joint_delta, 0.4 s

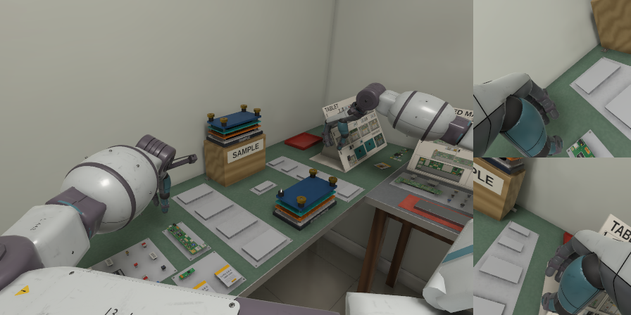R joints 48 67 -11 93 59 -69 17, 722 -629 983, -1 0 -100, 99 -16 -1, 29, tips 21 33 153, 34 83 154, 9 83 154. L joints 105 36 -88 88 -125 59 -130, 877 96 950, 0 -1 -100, -98 18 0, 30, tips 21 -32 153, 33 -83 155, 9 -83 155. Torso joints 468. Base. Camera 151 390 1466, 69 -58 -44, -65 -76 -3

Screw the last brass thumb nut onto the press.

R501500499500499499500499t500500500 L493540507444508484481501t500500500i500500500m500500500 B500500500
